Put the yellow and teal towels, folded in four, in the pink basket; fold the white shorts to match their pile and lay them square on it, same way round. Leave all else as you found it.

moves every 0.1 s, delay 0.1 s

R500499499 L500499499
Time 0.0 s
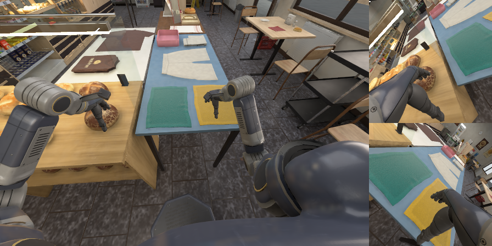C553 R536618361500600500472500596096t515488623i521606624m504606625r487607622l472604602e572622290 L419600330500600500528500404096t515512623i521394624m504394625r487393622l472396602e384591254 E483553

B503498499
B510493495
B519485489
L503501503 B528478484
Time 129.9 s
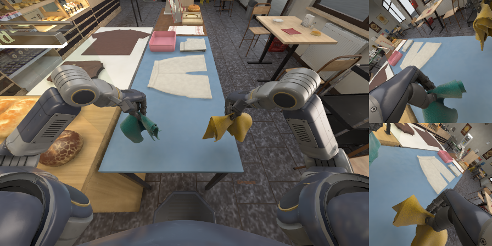C555 R545597326500600500464500593006t511531625i522550626m502552628r487549623l472588610e608596276 L458597327500600500452500412005t514469624i522451625m504449626r487453621l473450609e384583274 E500554

B495492511
B492487518
B490483525
B488479532
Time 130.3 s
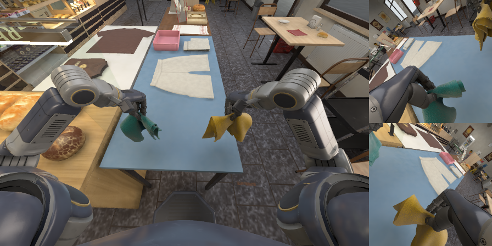C555 R545597326501600500464500593006t511531625i522550626m502552628r487549623l472588610e609596275 L458597327500600500452500412005t514469624i522451625m504449626r487453621l473450609e384583275 E500554

B486474538
B483470543
B481467549
Lt506460482 B480463554
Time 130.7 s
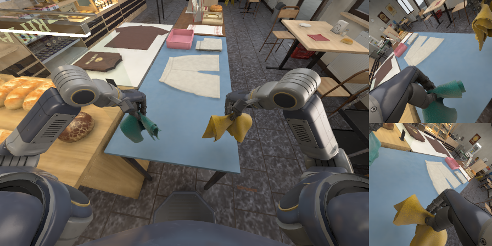C555 R545597326500600500464500593006t512531625i522550626m502552628r487549623l472588610e609596276 L458597327500600500452500412005t514469624i522451625m504449626r487453621l473450609e384583273 E500554

B478459559
Lm501513493 B477456563
B475453568
B474450571
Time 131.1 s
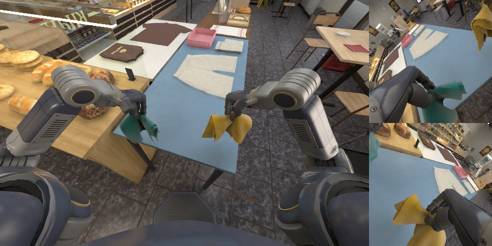C555 R545597326501600500464500593006t512531625i522550626m502552628r487549623l472588610e608596275 L458597327500600500452500412004t514469625i522451625m507448626r487452621l473450609e383583278 E500554

B473448574
Lm496513493 B473447577
B472445579
R501500500 B471444581
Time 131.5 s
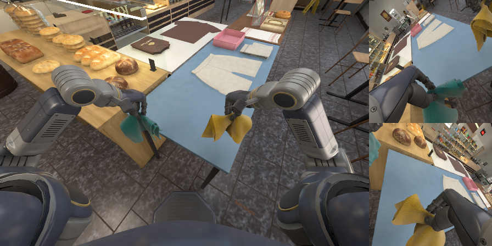C555 R545597326501600500464500593006t513531625i522550626m502552628r488548622l472588610e609596276 L458597328500600500452500412004t514470625i522451625m509449626r487452621l473450609e384583274 E500554

B471443582
B471443582
Rt506540481 B471443581
B471443581
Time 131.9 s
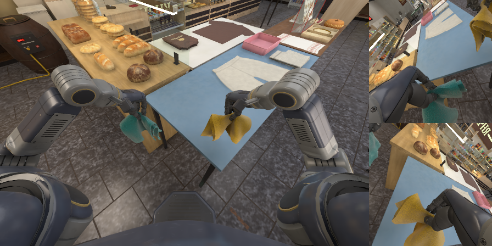C555 R545597326500600500464500593006t514531625i522551626m502552628r488548622l472588610e607596275 L458597328500600500452500412004t513470625i522452625m509449626r487452622l473450609e383583280 E500554

B471444580
B472446578
B473448576
B474449573
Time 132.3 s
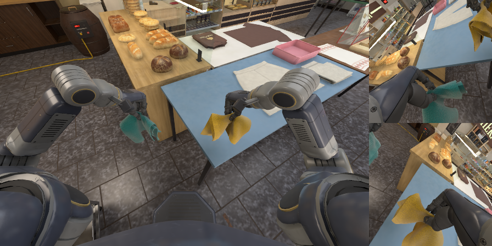C555 R545597327500600500464500593006t515531625i522551626m502552628r488548622l472588610e607596275 L458597328500600500452500412004t513470625i522452625m509449626r487452622l473450609e383583280 E500554

B475451569
B476454566
B477458562
B479461557
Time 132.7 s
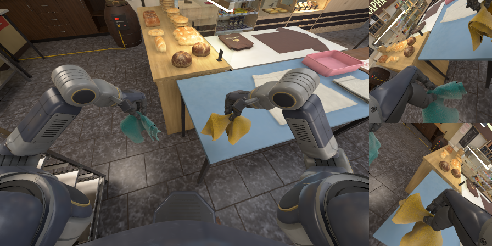C555 R545597326500600500464500593005t516531625i522551626m502551628r488547622l472588610e608596276 L458597328500600500452500412004t512470625i521452625m509449626r487452622l473450609e383583274 E500554

B481465551
B482469546
B484472541
B487476535
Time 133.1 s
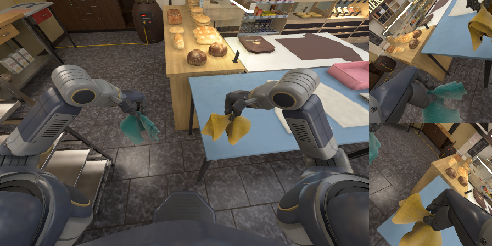C555 R545597326500600500464500593005t516531625i522551626m502551628r488547622l472588610e607596275 L458597328500600500452500412004t512470625i521452625m509449626r487452622l473450609e383583277 E500554

B489481528
B491486521
B494490515
B497494509
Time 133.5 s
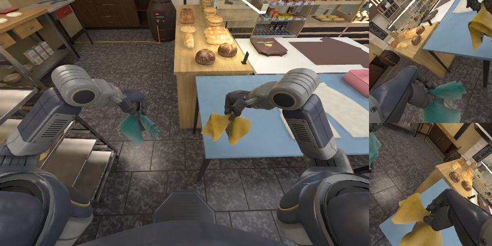C555 R545597326500600500464500593005t517531625i522551626m502551628r488547622l472588610e608596276 L458597328500600500452500412004t512470625i521452625m509449626r487452622l473450609e383583274 E500554

hold
B500497500
B500493499
B500488500
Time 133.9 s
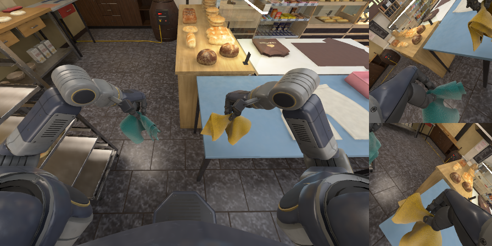C555 R545597326501600500464500593005t517531625i522552626m502551628r488547622l472588610e609596276 L458597327500600500452500412004t512470625i521452625m509449626r487452622l473450609e384583274 E500554

B500484500
B500479500
B500475500
B500472500
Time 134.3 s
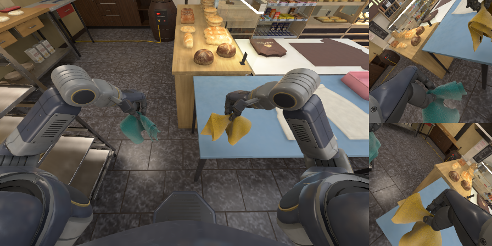C555 R545597326500600500464500593005t517531625i522552626m502551628r488547622l472588610e609596276 L458597327500600500452500412004t512470625i521452625m509449626r487452622l473450609e384583274 E500554

B500468500
B501464500
B501461500
B500458500
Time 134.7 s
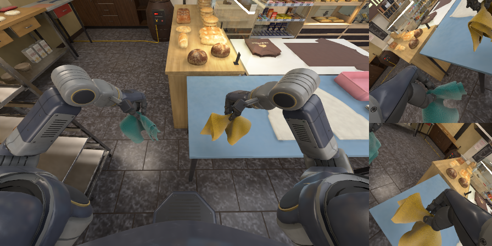C555 R545597326501600500464500593005t517531625i522552626m502551628r488547622l472588610e607596276 L458597327500600500452500412004t512470625i521452625m509449626r487452622l473450609e382583274 E500554

B500454500
B501450500
B501447500
B500445499
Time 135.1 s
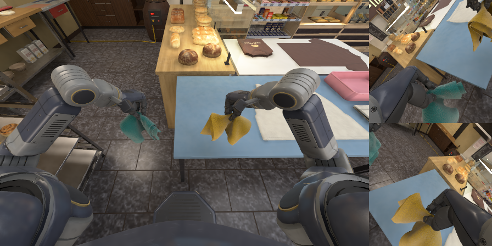C555 R545597326501600500464500593005t517531625i522552626m502551628r488547622l472588610e609596276 L458597327500600500452500412004t512470625i521452625m509449626r487452622l473450609e384583274 E500554

B500442499
B501440500
B501438500
B500436500
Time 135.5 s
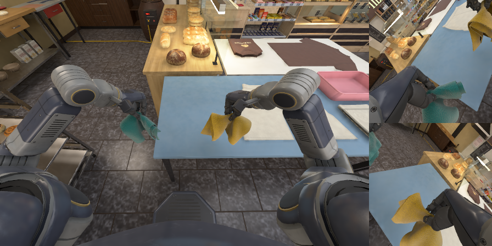C555 R545597326500600500464500593005t517531625i522552626m502551628r488547622l472588610e605596276 L458597327500600500452500412004t512470625i521452625m509449626r487452622l473450609e381583274 E500554

B500433500
B501432500
B501431499
B501430499
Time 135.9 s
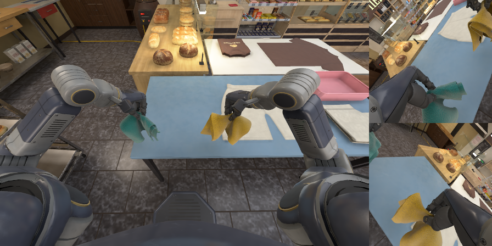C555 R545597326500600500464500593005t517531625i522552626m502551628r488547622l472588610e605596276 L458597327500600500452500412004t512470625i521452625m509449626r487452622l473450609e380583274 E500554

B501429500
B500428500
B500428500
B501428500
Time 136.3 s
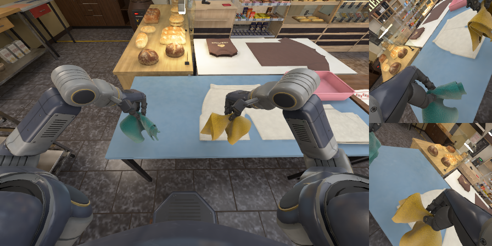C555 R545597326500600500464500593005t517531625i522551626m502551628r488547622l472588610e605596276 L458597327500600500452500412004t512470625i521452625m509449626r487452622l473450609e380583274 E500554

B501429500
B501429500
B501429499
B500430499
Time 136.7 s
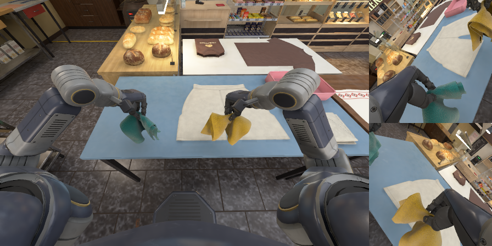C555 R545597326500600500464500593005t517531625i522552626m502551628r488547622l472588610e604596276 L458597327500600500452500412004t512470625i521452625m509449626r487452622l473450609e380583274 E500554

B500432500
B501433500
B501435500
B500437500
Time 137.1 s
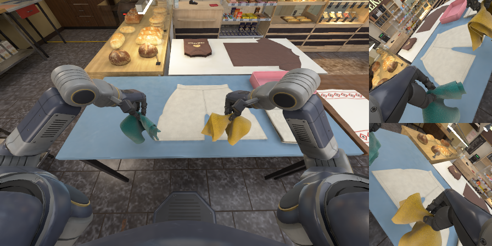C555 R545597326500600500464500593005t517531625i522552626m502551628r488547622l472588610e608596276 L458597327500600500452500412004t512470625i521452625m509449626r487452622l473450609e384583274 E500554

B500439500
B501441500
B501444500
B500446499
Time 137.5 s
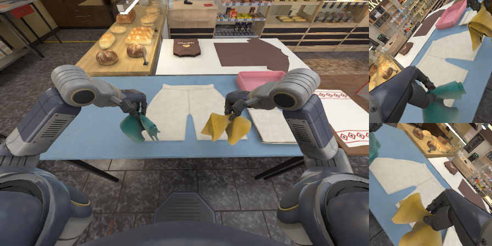C555 R545597326500600500464500593005t517531625i522552626m502551628r488547622l472588610e605596276 L458597327500600500452500412004t512470625i521452625m509449626r487452622l473450609e380583274 E500554

B500449499
B501452500
B501456500
B500459500
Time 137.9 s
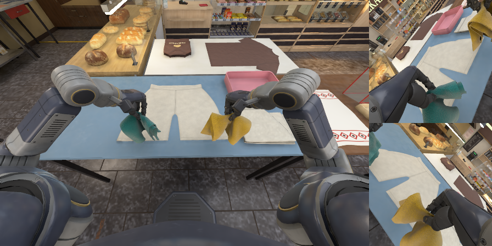C555 R545597326500600500464500593005t517531625i522552626m502551628r488547622l472588610e605596276 L458597327500600500452500412004t512470625i521452625m509449626r487452622l473450609e381583274 E500554

B500463500
B500467500
B500471500
B500474500
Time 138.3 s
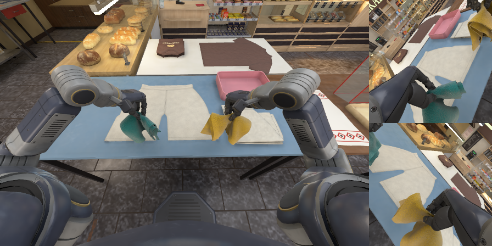C555 R545597326500600500464500593005t517531625i522552626m502551628r488547622l472588610e608596276 L458597327499600500452500412004t512470625i521452625m509449626r487452622l473450609e383583274 E500554

B501478500
B501482500
B500487500
B500491500
